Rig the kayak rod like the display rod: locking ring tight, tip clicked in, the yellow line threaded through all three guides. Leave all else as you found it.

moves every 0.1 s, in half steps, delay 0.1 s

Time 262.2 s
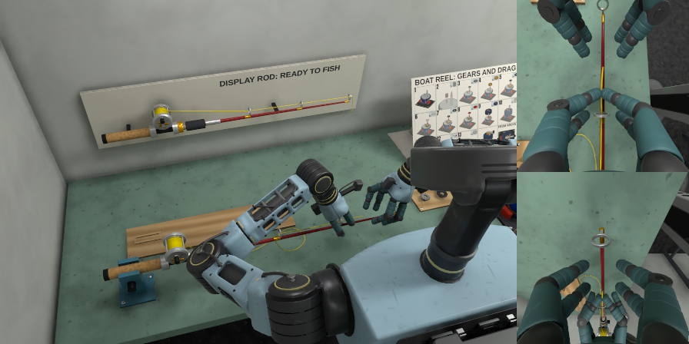C544 R581717435459590489526500403035t518474631i519526631m481526631r481474631e676655412 L557718428545588512526500403000t519504630i519492630m481473631r481527631e476696379

R595502524 L571502516
R587502522 L566502515
R571502516 L552502513
R549500511 L537500509
R527500505
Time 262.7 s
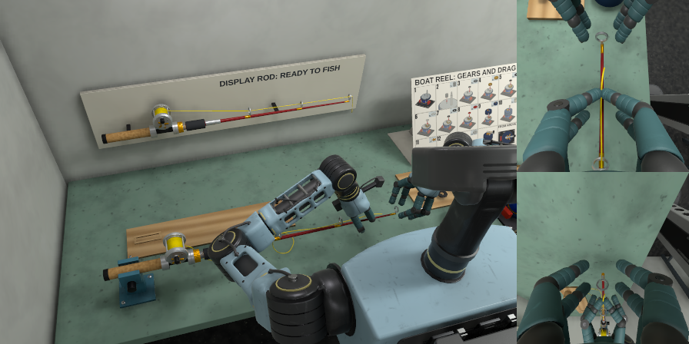C544 R599717439458590489526500403035t518474631i519526631m481526631r481474631e685659402 L570719431545589512526500403000t519504630i519492630m481473631r481527631e486696385

hold
hold
L500500497
hold
hold
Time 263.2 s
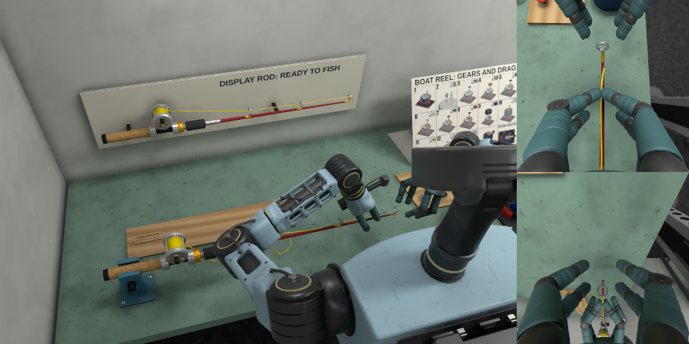C544 R601717440459591489526500403035t518474631i519526631m481526631r481474631e685659401 L572719432545588512526500403000t519504630i519492630m481473631r481527631e487696386

hold
hold
R496498499 L495498496
hold
hold
hold
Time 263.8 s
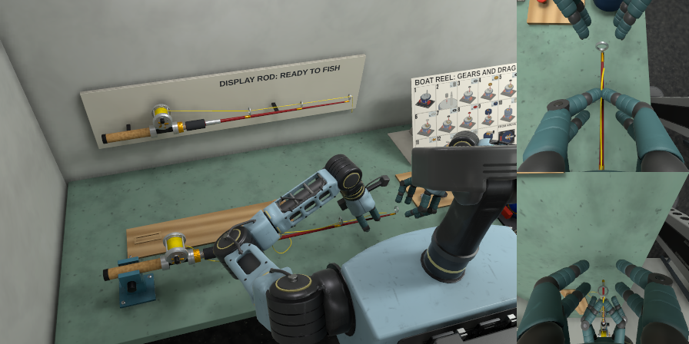C544 R601717440459591489526500403035t518474631i519526631m481526631r481474631e685659401 L571719432545588512526500403000t519504630i519492630m481473631r481527631e486696386

L498500499
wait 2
R498498496 L504498501
L513496503
R497500495 L525494508e521488516
R495500496 L533494510
R494502495 L539494513
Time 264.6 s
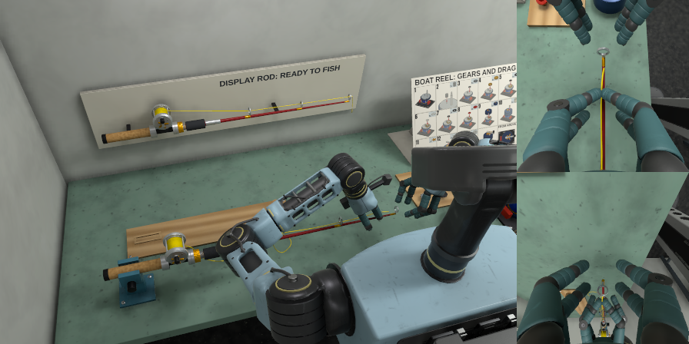C544 R601717440459591489526500403035t518474631i519526631m481526631r481474631e685659401 L575718433545588512526500403000t519504630i519492630m481473631r481527631e489695388

R494502495 L539496510
R494504495 L540498506
R494502495 L539500504
L533500502
R495500496 L524500500
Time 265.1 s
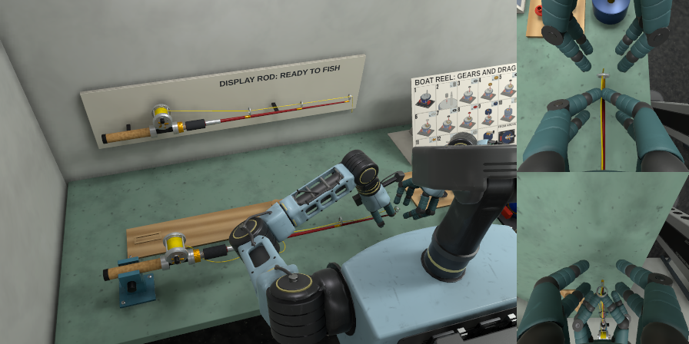C544 R600718440459591489526500403035t518474631i519526631m481526631r481474631e685659402 L583718435545588512526500403000t519504630i519492630m481473631r481527631e496694391

L514500499
hold
hold
hold
hold
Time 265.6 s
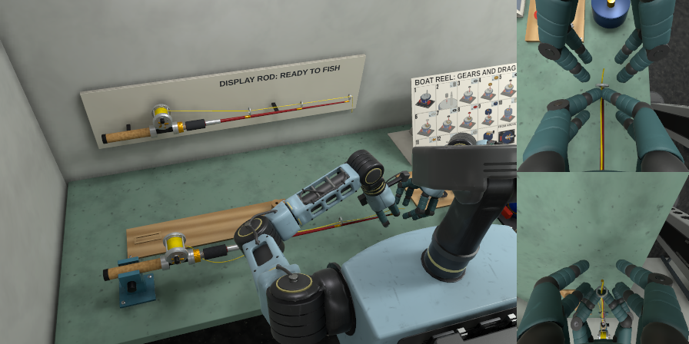C544 R600718439459591489526500403035t518474631i519526631m481526631r481474631e685659402 L585718436545588512526500403000t519504630i519492630m481473631r481527631e498694391

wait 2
Rm500487500r500512500
Rm500483497r500516497
Rm500483496r500517497
Rm500483495r500517495
Rm500487496r500514496
hold
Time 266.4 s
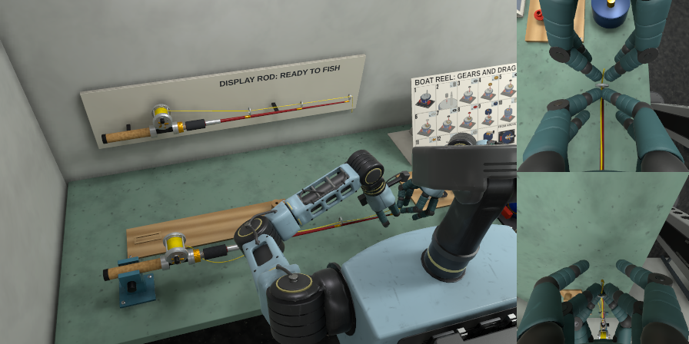C544 R600718439459591489526500403035t518474631i519526631m481506628r481493628e685659402 L585718436545588512526500403000t519504630i519492630m481473631r481527631e498694391

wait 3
R500500497
R501500498
hold
hold
R500498497
hold
hold
Lt500518502i500486502
Lt500521502
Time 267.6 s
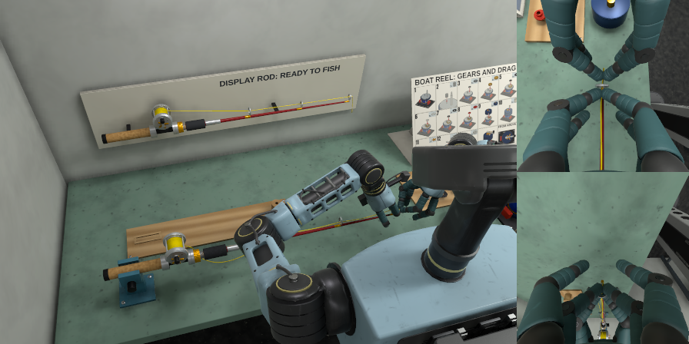C544 R600718440459591489526500403035t518474631i519526631m481506629r481493629e685659402 L585718436545588512526500403000t519505630i519492630m481473631r481527631e498694391

Lt500520501i500486501
Li500488501
hold
Li500495500
hold
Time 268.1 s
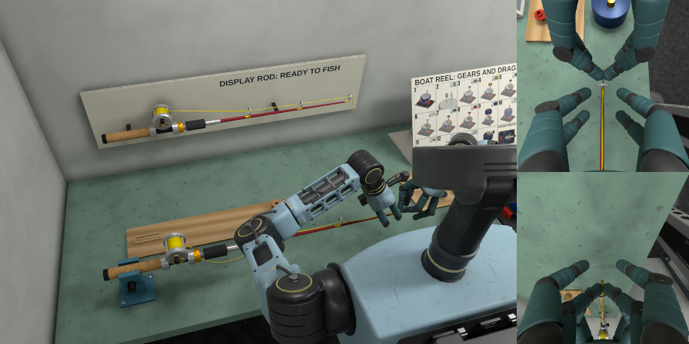C544 R600718440459591489526500403035t518474631i519526631m481506629r481493629e685659402 L585718436545588512526500403036t519526631i519475631m481473631r481527631e498694391

hold
hold
R510498501 L495486496
R520498507498500499500 L492472493
R531498522500500497500 L485448493
R537500537501500493500 L477428490
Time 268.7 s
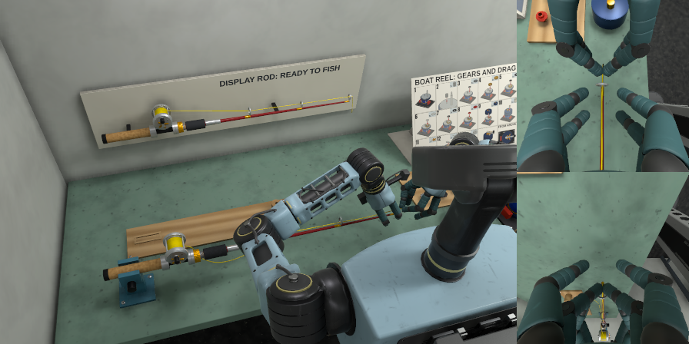C544 R603718441459591489526500403035t518474631i519526631m481506629r481493629e686659401 L584715435545588512526500403037t519527631i519473631m481473631r481527631e497692392

R528504559503500487500 L461420487
R515508574506500481500e462480549 L443418483
R499510587506500478500e448478566 L426426478
R488512593507500477500 L415432476
R480518594507500480500 L410438475
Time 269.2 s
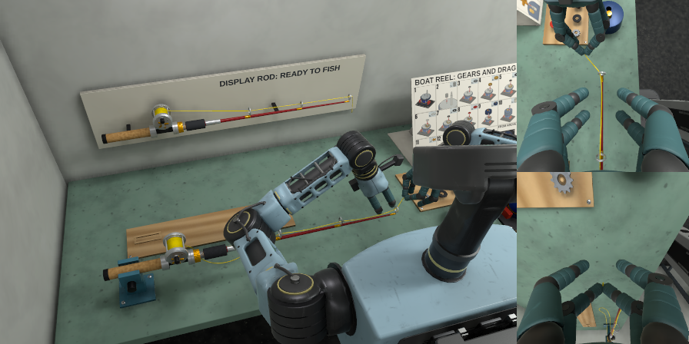C544 R606720456470595491526499403035t518474631i519526631m481506629r481493629e678656410 L573699432545588513526500403037t519527631i519473631m481473631r481527631e490687392

R474524591509500481500 L416444475
R467530587506500484500 L432456478
R462532586506500487500 L451468484
R458534585506500487500e402504561 L469482489
R457536587506500487500 Le487492497
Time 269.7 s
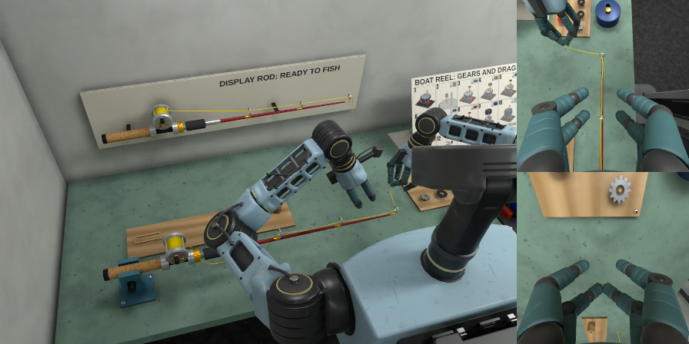C544 R600726475481598493526498404035t518474631i519526631m481506629r481493629e662656423 L560691429545588512526500403037t519527631i519473631m481473631r481527631e481685389

R457534587506500487500
R458534585506500490500
R459534581506500490500
R461532575506500490500
R469526560505500491500
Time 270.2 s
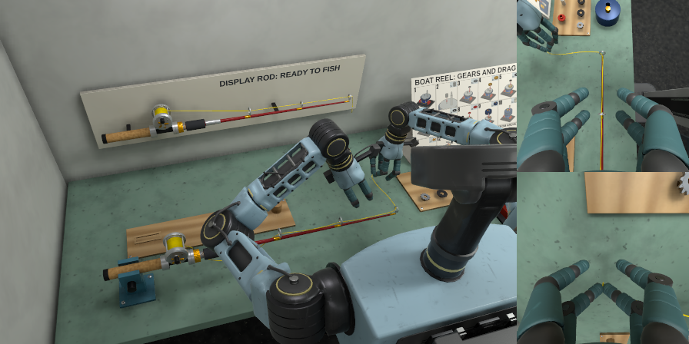C544 R592733493489599495527498404035t518474631i519526631m481506629r481493629e639661432 L559690428545588512526500403037t519527631i519473631m481473631r481527631e480684389

R476518543505502494500
R486510522
hold
hold
hold
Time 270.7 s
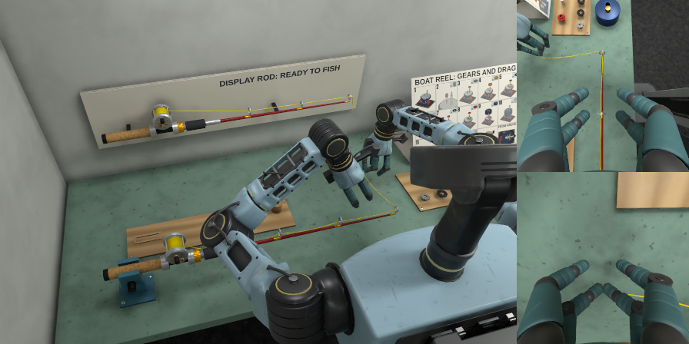C544 R589736499491600497526500403035t518474631i519526631m481506629r481493629e628665433 L559690428545588512526500403037t519527631i519473631m481473631r481527631e480684389

hold
hold
hold
hold
R502498494
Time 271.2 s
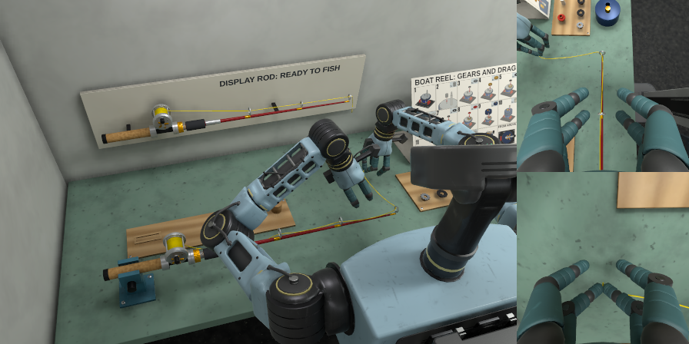C544 R589736499492600498526500403035t518474631i519526631m481506629r481493629e628665433 L559690428545588512526500403037t519527631i519473631m481473631r481527631e480684389

hold
hold
hold
Rt500499500i500501500m500514502r500487502
Rt500498500i500502500m500528502r500472502
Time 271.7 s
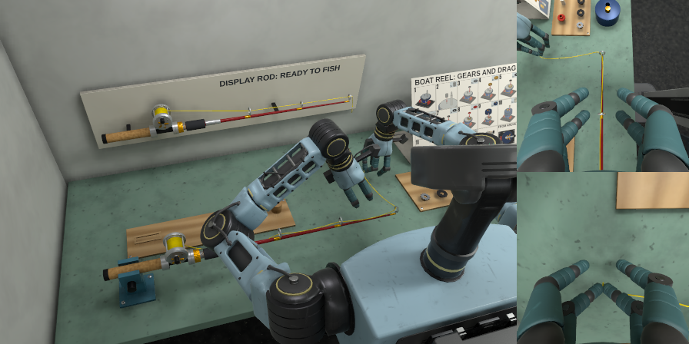C544 R590736499492600498526500403035t518474631i519526631m481507629r481493629e629665433 L559690428545588512526500403037t519527631i519473631m481473631r481527631e480684389

Rm500531501r500469501
Ri500502500m500516501r500484501
Rm500503500r500497500
Rm500496500r500504500
hold
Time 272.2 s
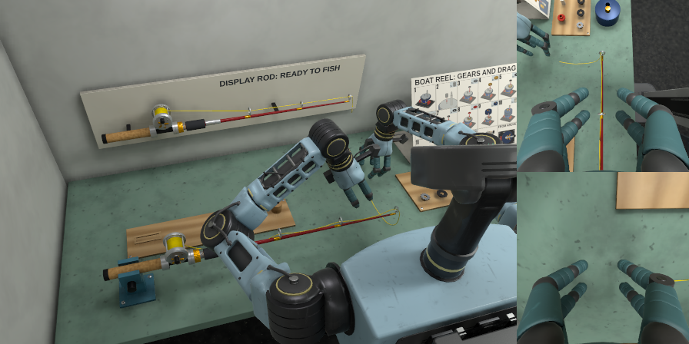C544 R590736499492600498526500403039t518472631i519528631m481530631r481470631e629665433 L559690428545588512526500403037t519527631i519473631m481473631r481527631e480684389

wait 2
Rr500501500
R501496496
R501484496
R504468493
R506438490
R510412482
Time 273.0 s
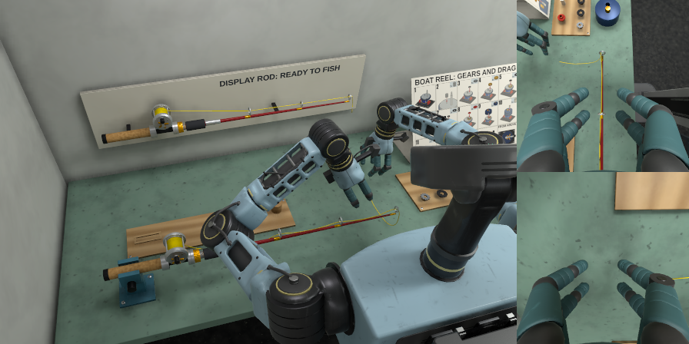C544 R590732498492600498526500403039t518472631i519528631m481529631r481472631e631662433 L559690428545588512526500403037t519527631i519473631m481473631r481527631e480684389

R515394468e549436495
R519388453
R524388436
R526392424
R526398422
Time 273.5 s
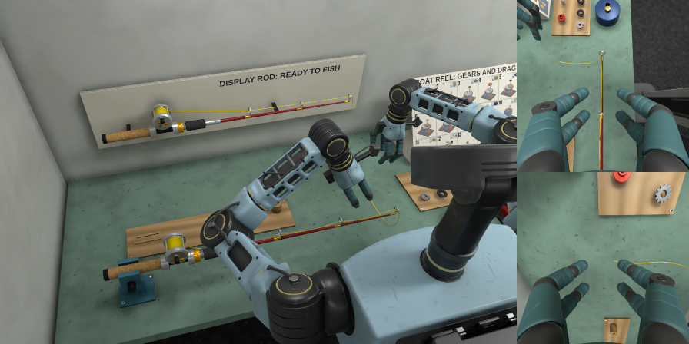C544 R594710489492600499526501403039t518472631i519528631m481529631r481472631e646649429 L559690428545588512526500403037t519527631i519473631m481473631r481527631e480684389

R524408423
R520426438
R514446454
R506468471
hold
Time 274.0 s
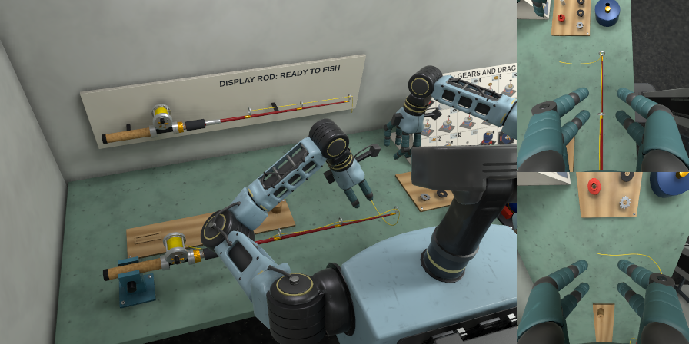C544 R598696478491600498526501403039t518472631i519528631m481529631r481472631e657644424 L559690428545588512526500403037t519527631i519473631m481473631r481527631e480684389

hold
hold
hold
hold
hold
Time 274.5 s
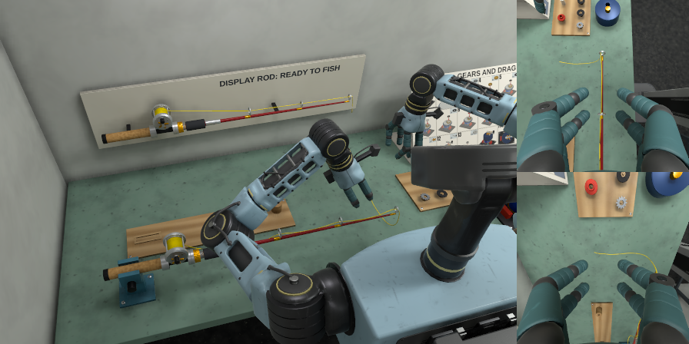C544 R598696477491600498526500403039t518472631i519528631m481529631r481472631e657644424 L559690428545588512526500403037t519527631i519473631m481473631r481527631e480684389

hold
hold
hold
hold
hold
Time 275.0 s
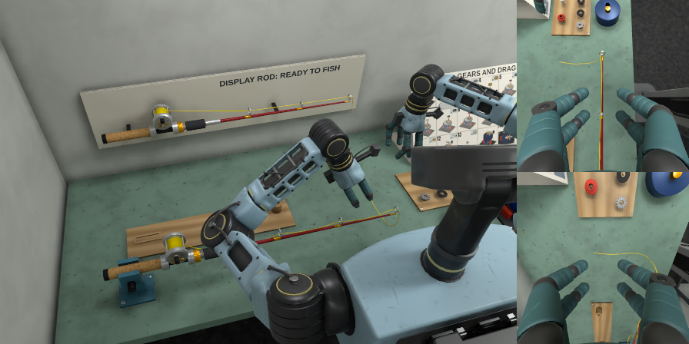C544 R598696477491600498526500403039t518472631i519528631m481529631r481472631e657644424 L559690428545588512526500403037t519527631i519473631m481473631r481527631e480684389

done
